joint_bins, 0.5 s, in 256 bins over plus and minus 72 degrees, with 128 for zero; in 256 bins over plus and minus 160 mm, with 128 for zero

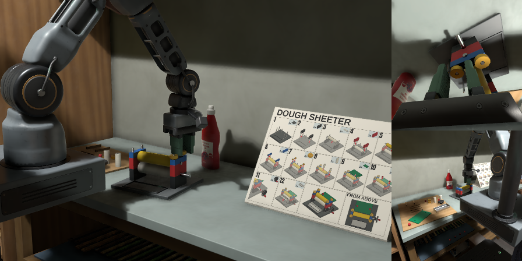R joints 14 31 116 0 34 -97, 453 -101 110, 0 0 -100, -99 12 0, 29. Torso joints 450. Base. Camera -605 -1067 483, 74 64 -22, 66 -75 0

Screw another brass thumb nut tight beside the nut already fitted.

128 128 128 129 128 128 37 128 128 128 128
